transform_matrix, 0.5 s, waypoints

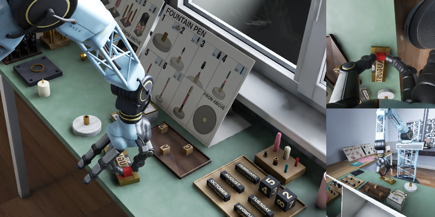R 686 -53 49, -5 1 -100, -97 26 5, 21, tips 0 -23 176, 30 125 156, 0 21 178, -30 125 156. Camera 65 -954 1113, 50 61 -62, 79 -61 4
matrix: -0.257 -0.965 -0.046 0.686 -0.966 0.257 0.008 -0.053 0.004 0.046 -0.999 0.049; gripper: 0.021; thumb: 0.000 -0.023 0.176; index: 0.030 0.125 0.156; middle: 0.000 0.021 0.178; ring: -0.030 0.125 0.156

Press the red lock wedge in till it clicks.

matrix: -0.257 -0.965 -0.045 0.686 -0.966 0.257 0.008 -0.053 0.004 0.046 -0.999 0.048; gripper: 0.043; thumb: 0.000 -0.036 0.176; index: 0.030 0.125 0.157; middle: 0.000 0.032 0.178; ring: -0.030 0.125 0.157
